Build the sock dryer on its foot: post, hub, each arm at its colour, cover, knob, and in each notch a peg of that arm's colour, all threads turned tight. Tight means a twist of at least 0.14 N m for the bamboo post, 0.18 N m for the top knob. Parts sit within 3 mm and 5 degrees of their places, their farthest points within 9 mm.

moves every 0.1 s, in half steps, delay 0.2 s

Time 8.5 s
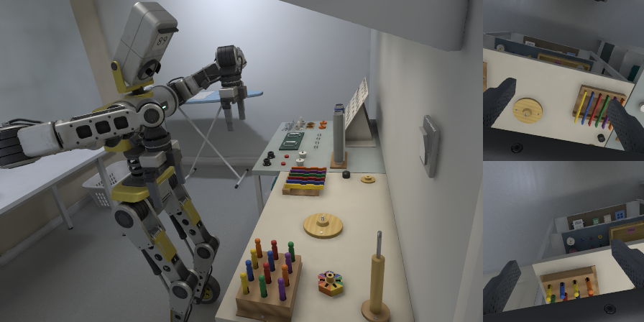C524 R442595427500600500531500595110e373543404 L487576499500600500530500595110e489532570

hold
B505500502
B518500506
B531500510
B537500511
B530500509
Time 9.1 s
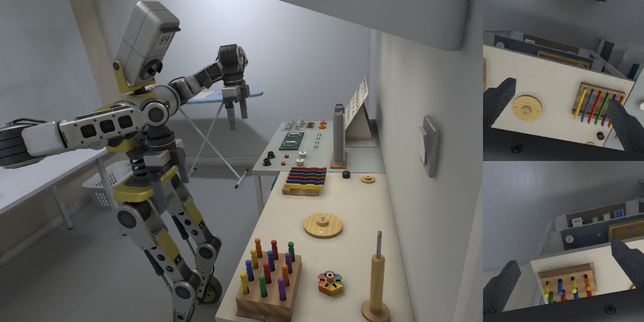C524 R449595426500600500529500596110e382543401 L494576499500600500529500596110e495532570

B514500504
hold
B499500500
B501500501
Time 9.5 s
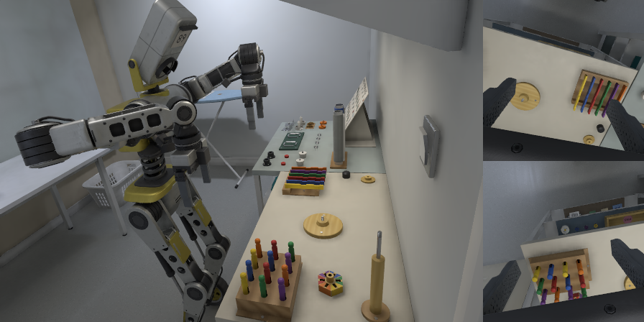C524 R459595424500600500527500596110e392543399 L503576498500600500527500596110e502532569

B503500501
B504500501
B505500502
B506500502
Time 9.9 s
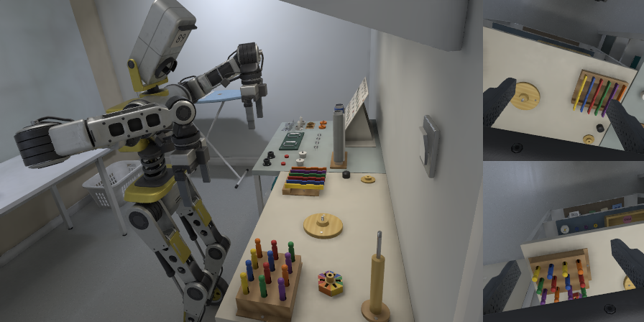C524 R460595424500600500527500596110e393543398 L503576498500600500527500596110e503532569

B507500502
B508500502
B508500503
B508500503
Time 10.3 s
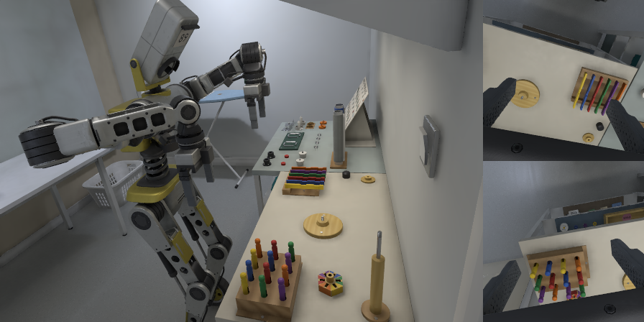C524 R464595423500600500527500596110e396543398 L506576497500600500526500596110e505532569

B509500503
B510500503
B510500503
B510501503
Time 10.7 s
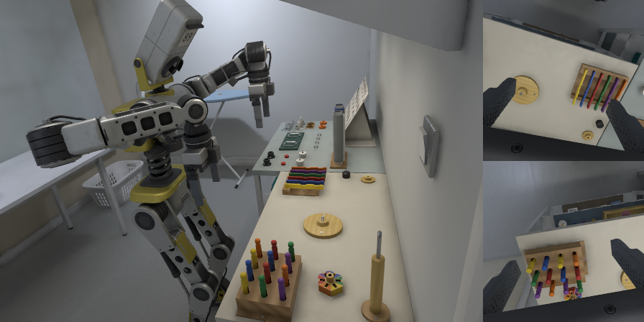C524 R469595423500600500526500597110e401543396 L510576497500600500526500597110e509532569

B511501503
B511500503
B511499503
B510500504
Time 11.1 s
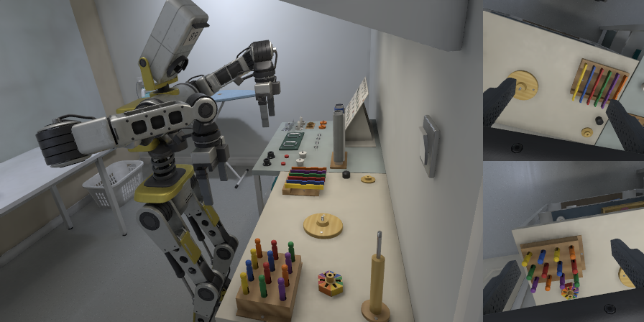C524 R474595423500600500525500597110e407543395 L515576497500600500525500597110e513532569

B510500504
B511500503
B511500503
B510500503
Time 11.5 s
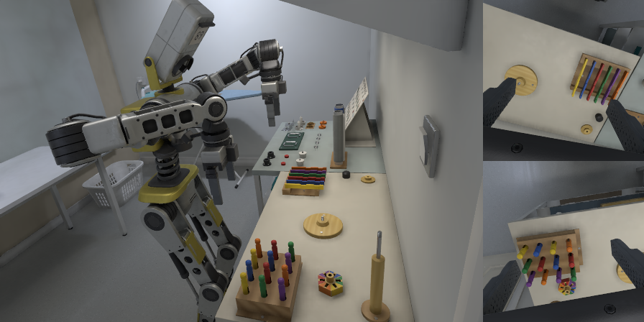C524 R480595422500600500524500597110e413543394 L520576497500600500524500597110e517532568

B509500503
B509500503
B508500503
B508500503
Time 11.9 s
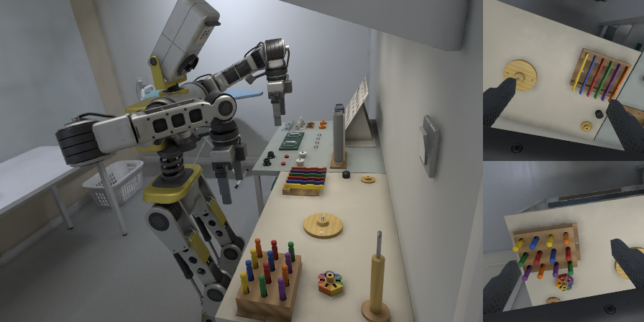C524 R485595421500600500523500597110e418543393 L524576497500600500523500597110e520532568

B507500502
B506500502
B506500502
B505500501
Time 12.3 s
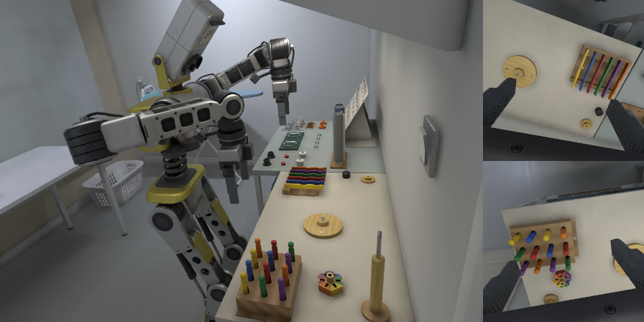C524 R488595421500600500522500598110e422543392 L527576497500600500522500598110e523532568

B504500501
B503500501
hold
hold
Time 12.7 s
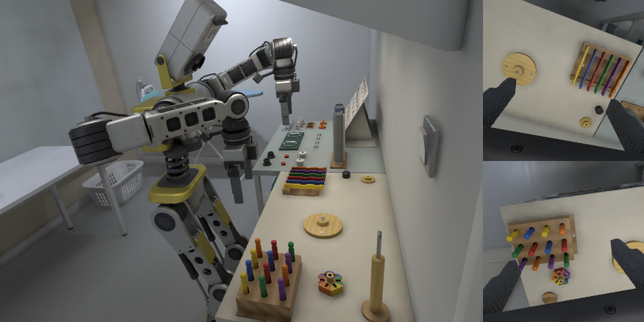C524 R491595421500600500522500598110e425543392 L529576497500600500522500598110e525532568

hold
hold
hold
hold
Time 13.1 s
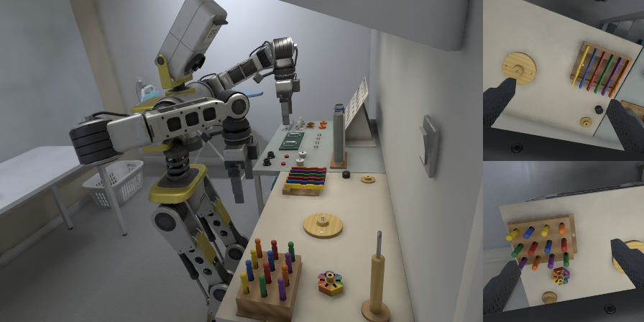C524 R491595421500600500522500598110e425543392 L529576497500600500522500598110e525532568

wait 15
B500500507
B500500519
R501500502 B500500534
B500500547
R501500502 L500500503 B500500558
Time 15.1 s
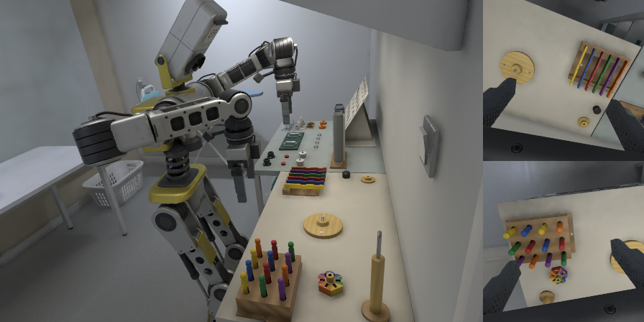C524 R494595423500600500518500598110e432543392 L530576501500600500518500598110e522532573

R501500502 L500500503 B500500566
B500500571
B500500572
L500500500 B500500571
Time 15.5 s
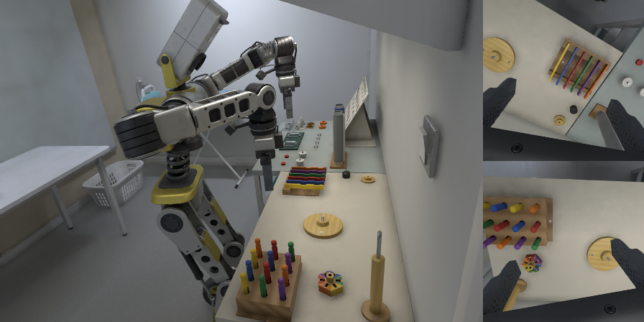C524 R511595436500600500500500600110e457542394 L532576519500600500500500600110e510532590

B500500567
B500500559
B500500549
B500500537
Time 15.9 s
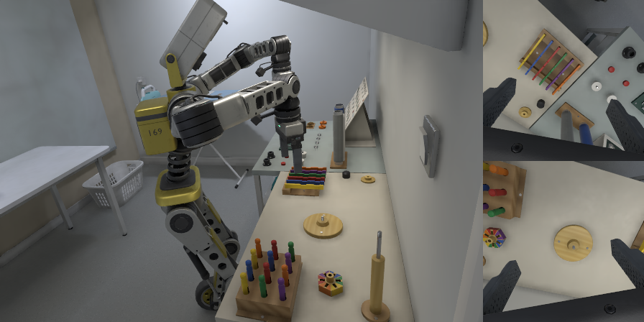C524 R527595455500600500479500598110e482542402 L531576540500600500479500598110e495532604

B500500523
R499500498 L500500497
hold
R500500497
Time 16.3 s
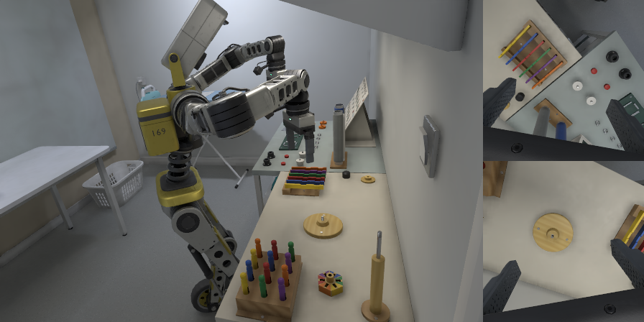C524 R533595465500600500470500595110e491542406 L528576550500600500470500595110e488532609

hold
hold
hold
R500500497
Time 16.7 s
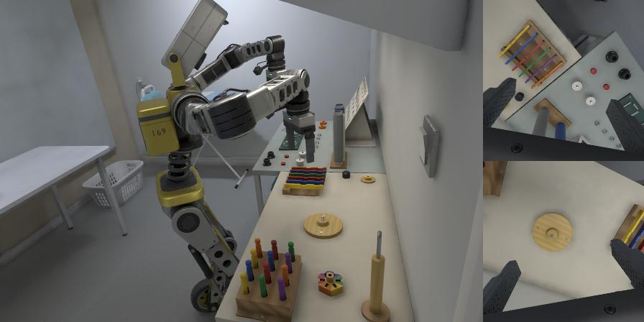C524 R533595464500600500470500595110e490543406 L528576549500600500470500595110e489532609

R504500486500502500500
R508500469500506500491
R516498442500520500500
R521498417500538500487
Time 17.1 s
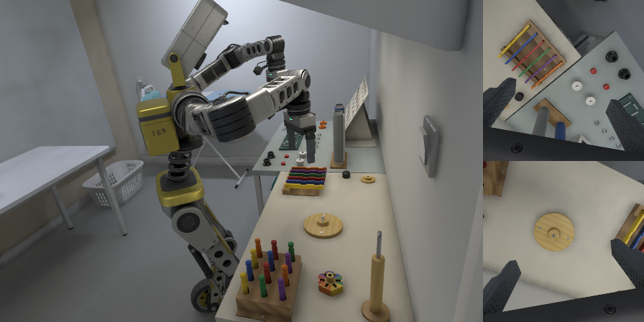C524 R534595461500600500472500596105e489547404 L528576549500600500470500595110e489532609

R524502401500562500500
R525502396498582501492e480586498
R526500392498592501500e475532495
R527500389497594500492e475502492
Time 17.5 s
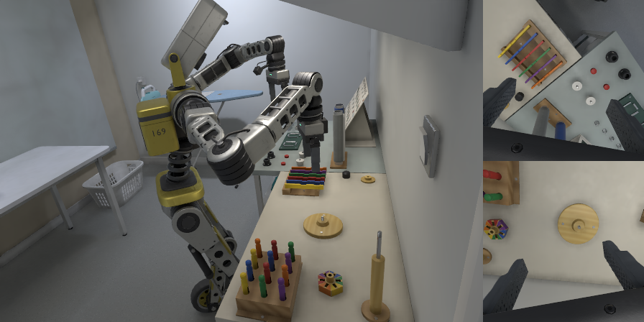C524 R539595441500600501514499599084e485570402 L528576549500600500470500595110e489532609

R527500389497594500500e478496492
R528500390497594500492e492494496
R528500390497596500500e499492498
R528498390497596500492
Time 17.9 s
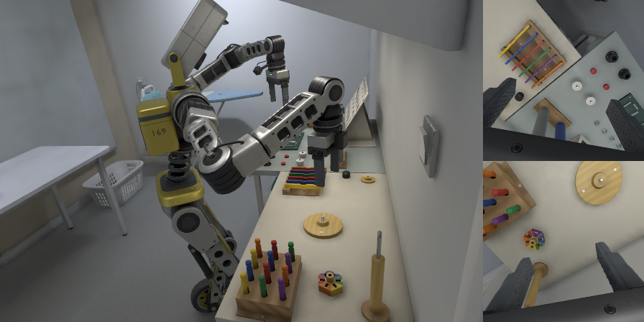C524 R544595417500600501575500567068e481570401 L528576549500600500470500595110e489532609

R529500389497594500500
R529502389497592500492
R528502393497582500500
R527502399497566500496
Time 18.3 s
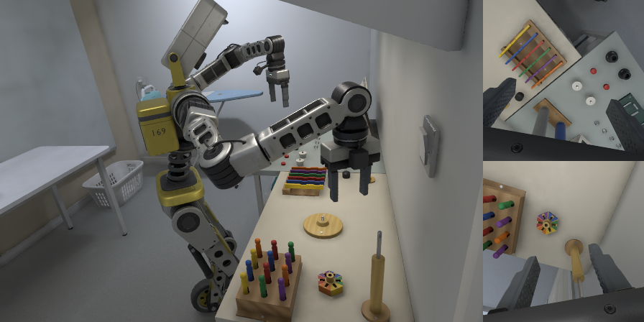C524 R550596394499600501600501503052e483565401 L528576549500600500470500595110e489532609

R523506418496542498500
R518506440497520497500
R511510467497508497500
R507514486
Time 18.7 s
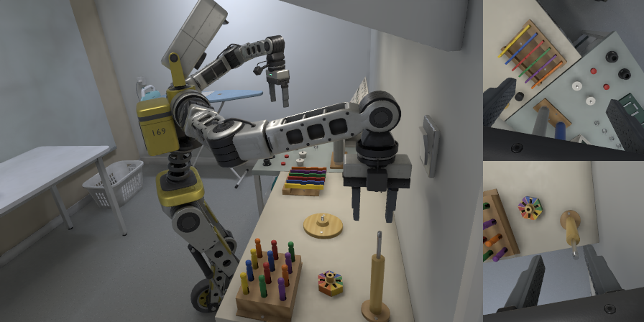C524 R554597376499600501595501469048e489555403 L528576549500600500470500595110e489532609

R502512496
hold
hold
hold
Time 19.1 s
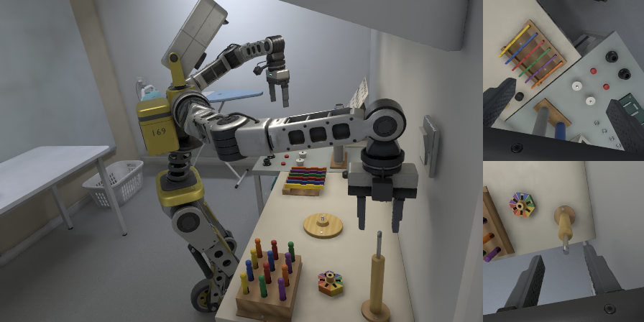C524 R555599374500600500595500468048e490554404 L528576549500600500470500595110e489532609

hold
R501510502
R503522500500500500495
R504542502
R504556502500500500496
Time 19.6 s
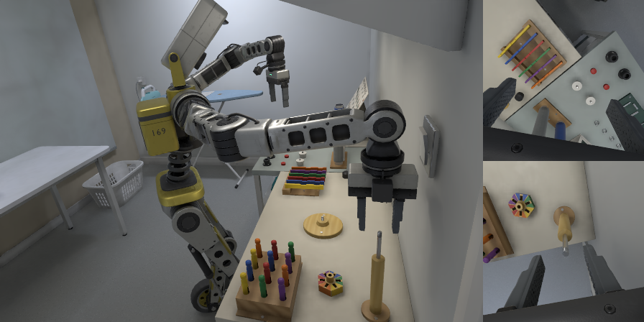C524 R555602375500600500595500468043e490555403 L528576549500600500470500595110e489532609

R503560500
R502556499
R502548499
R500540500
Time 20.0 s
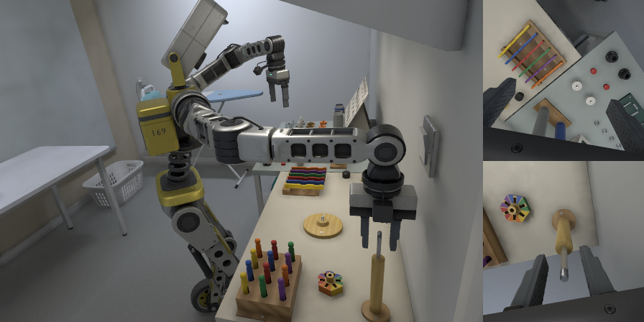C524 R556614375500600500595500468039e490556403 L528576549500600500470500595110e489532609

R500530500
R500522500
hold
R500502500
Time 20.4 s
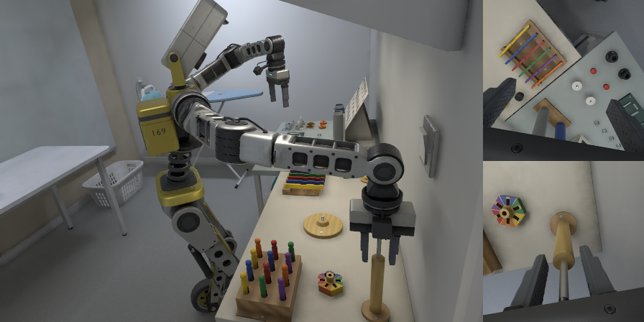C524 R556621375500600500595500468039e490557404 L528576549500600500470500595110e489532609

hold
R500500500500500500461
hold
hold
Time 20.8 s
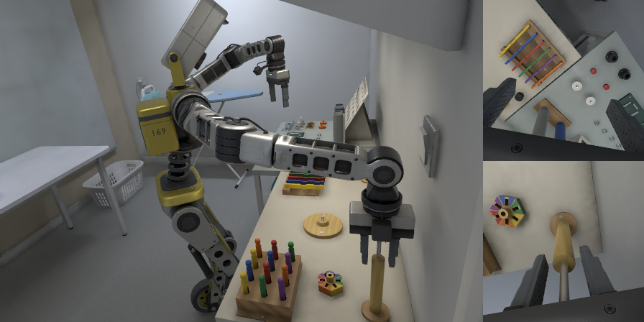C524 R556621375500600500595500468025e490557404 L528576549500600500470500595110e489532609

hold
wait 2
R500486500
R501468502
R501448502
